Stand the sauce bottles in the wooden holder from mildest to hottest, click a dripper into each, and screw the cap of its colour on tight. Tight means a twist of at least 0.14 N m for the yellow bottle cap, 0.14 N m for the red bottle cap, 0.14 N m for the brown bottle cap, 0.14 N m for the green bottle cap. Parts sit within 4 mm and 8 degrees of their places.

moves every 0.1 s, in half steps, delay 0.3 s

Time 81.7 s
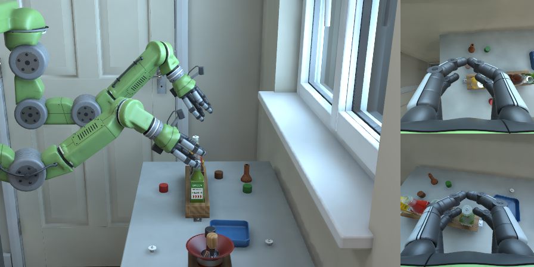C519 R499633593579559518523500403000t518493646i518506644m482519644r482480644e383630560 L504618659561579496494500400000t518506645i518493645m482476647r482524647e404614649

Ri500498500
Rm500501501r500500501
Rr500499501
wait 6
R481504494
R467512492
R471520493
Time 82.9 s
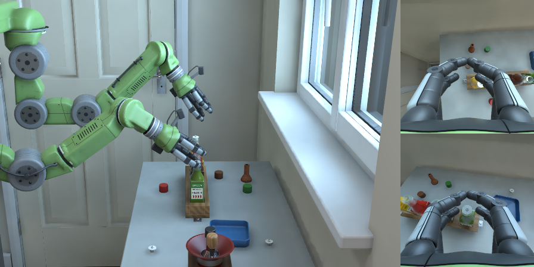C519 R499632593579558519523500403000t518493646i518506645m482524647r482475647e383630560 L504618659561579496494500400000t518506645i518493645m482476647r482524647e404614649

R483522496
R494522497
R498520498
R500518498t500503499i500498499
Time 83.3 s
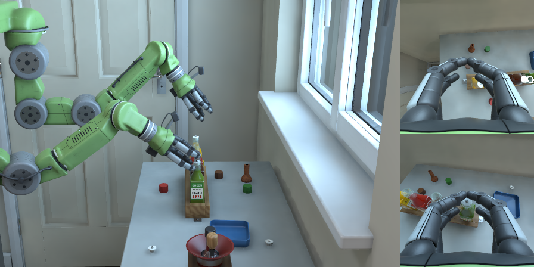C519 R494635592579558519523500403000t518493646i518506645m482524647r482475647e379632559 L504618659561579496494500400000t518506645i518493645m482476647r482524647e404614649

R498522498t500504498i500497498
R498522498500500502500t499505497i500496498
Rt498506497i500494498
Rt498506497i500492498
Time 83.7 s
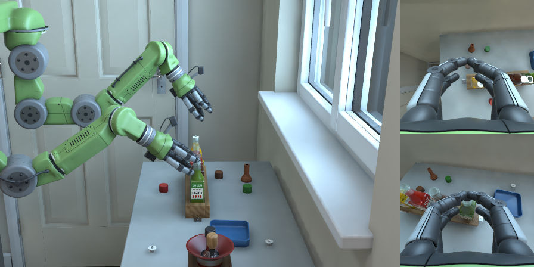C519 R494638592580557519523500403000t519494646i518506645m482524647r482475647e377634559 L504618659561579496494500400000t518506645i518493645m482476647r482524647e404614649

Rt498506497i500491498
R498514496t499504498i500493498 L498498502
R498490496t500501499i500499499 L493498523500494500500
R497466490t500498500i500503500m500501500 L488498548500490500500
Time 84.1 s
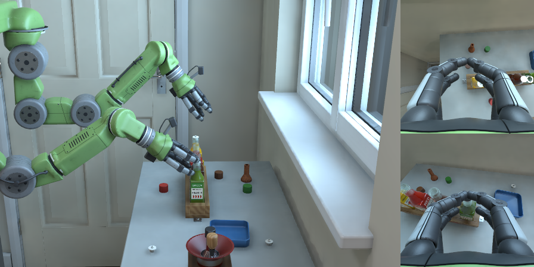C519 R494638592580556519523500403000t519495645i518506644m482524647r482475647e377634558 L504618659561579496494500400000t518506645i518493645m482476647r482524647e404614649

R486458465501506508500t500495500i500506500m500502500r500498500e514490496 L483498575500484500500e495498511
R470470437501514512500t500484501i500516501m500508500r500492500 L476496587500482500500
R462506418502518516500t500481501i500518501m500510500r500489500 L476496585500482500500
R461540412500520516500t500485501i500515501m500507500r500493500 L478496571500484500500
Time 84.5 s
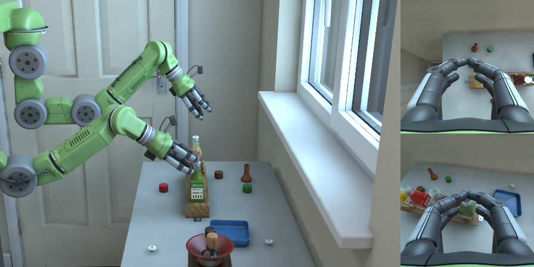C519 R494635591579558519523500403000t518494645i518506645m482524647r482475647e378633559 L503618664561579499497500400000t518506645i518493645m482476647r482524647e404614651

R463560410500522516500i500508501m500502500r500498500 L486498552502486500500
R463562412500522514500m500498500r500502500 L492498533502492500500
R463560412500522514500m500497500r500504500 L496500517
R463558412499522512500m500496500r500504500 L497498504500498500500
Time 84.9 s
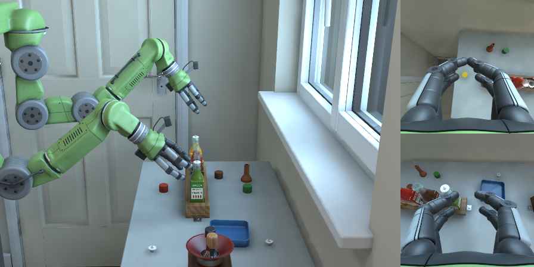C519 R487636576575565511512503401032t518476646i518523646m482533647r482467647e375634554 L499618682561579505509500400000t518506645i518493645m482476647r482524647e402613656

R461560412497522512500t500501501m500495500r500505500 L496498498
R462560414497522512500m500495500r500505500
R466554421497522510500
R472544433499518508500r500502500
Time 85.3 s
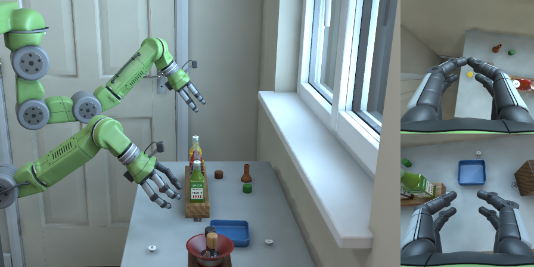C519 R480649557569572500496503400037t518473646i518526646m482531647r482469647e368638549 L498618687561579508513500401000t518506645i518493645m482476647r482524647e402613657

R478532450498514504500
R484522468498510502500
R492510483
hold
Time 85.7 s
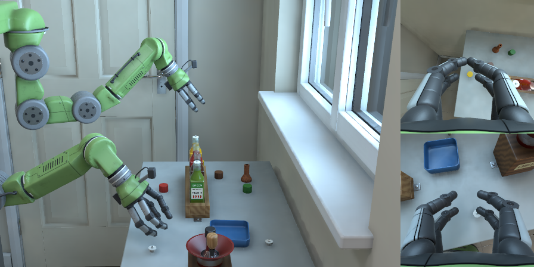C519 R473661540563577489481501402036t518474647i518526646m482526647r482474647e362640546 L498618686561579508514500401000t518506645i518493645m482476647r482524647e402613657

hold
hold
R496520498500500502500
R496538497
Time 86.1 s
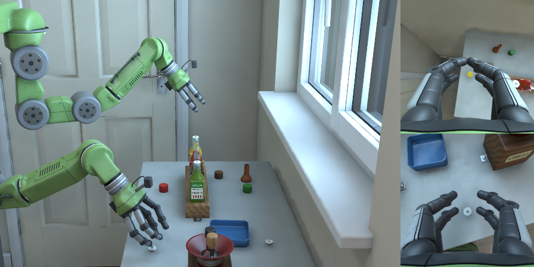C519 R471664536561578486477500403036t518474647i518526646m482526647r482474647e360641546 L498618686561579508514500401000t518506645i518493645m482476647r482524647e402613657

R496540497498500500500
R498528498
R496516500
hold
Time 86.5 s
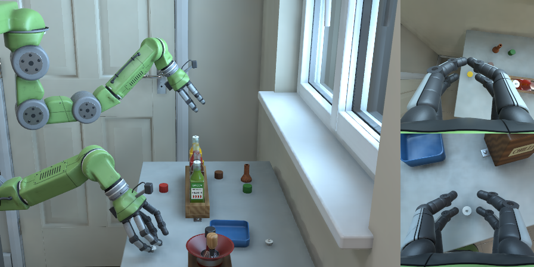C519 R471669536560578486477500403036t518474647i518526646m482526647r482474647e360642546 L498618686561579508514500401000t518506645i518493645m482476647r482524647e402613657

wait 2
Rt500506500i500495500m500494500r500505500
Rt500512500i500489500m500489500r500511500
Rt500506500i500488500m500489500r500511500
Rt500506500i500495500m500495500r500505500
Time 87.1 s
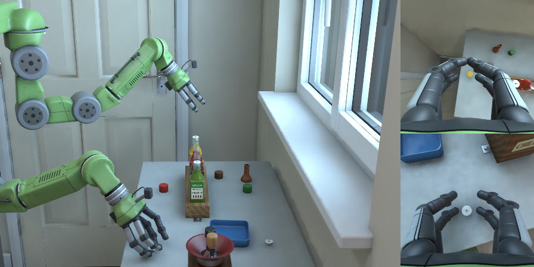C519 R471671536561578485477499403036t518474647i518526646m482526647r482475646e358643546 L498618686561579508514500401000t518506645i518493645m482476647r482524647e402613657

Rt500502500i500499500r500502500
Rt500505498i500496498m500494498r500505498
Rt500507497i500491496m500489496r500510496
Rt500508496i500488495m500486495r500513495
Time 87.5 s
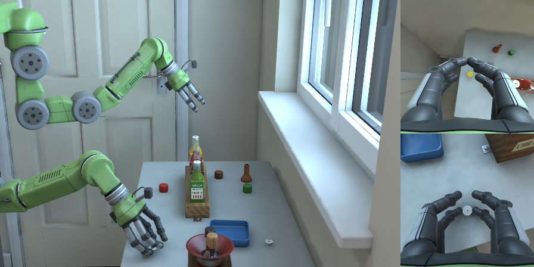C519 R471671536561578485477499403017t518483647i518516647m482517647r482482647e358643546 L498618687561579508514500401000t518506645i518493645m482476647r482524647e402613657

R498502498m500487495
Rt500503499i500496499
hold
R498494498t500496502i500507503m500496499r500504499
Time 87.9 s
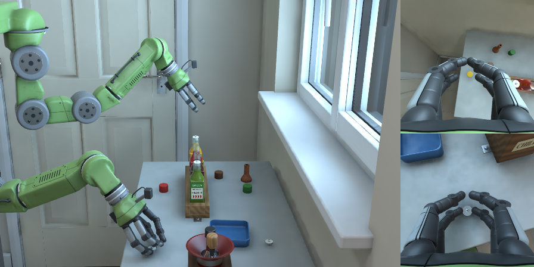C519 R471671536561578485477499403002t518491644i518509643m482516646r482483646e358643546 L498618686561579508514500401000t518506645i518493645m482476647r482524647e402613657

R498482498t500497501i500504501m500494498r500506498
R500462500t500494503i500507504m500498501r500503501
R498446500t500496502r500504501
R498452498i500503502m500497500
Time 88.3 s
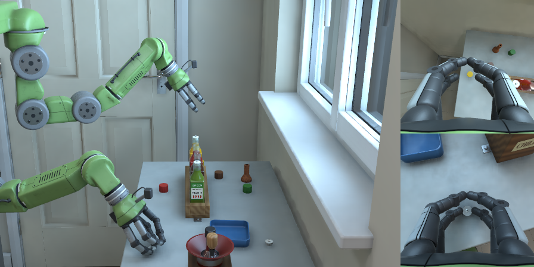C519 R471671536561578485477499403000t518492644i518507643m482516646r482483646e358643546 L498618686561579508514500401000t518506645i518493645m482476647r482524647e402613657

R498474498m500495499r500505499
Rr500506499
Rm500494498r500506498
Rm500494498r500507498
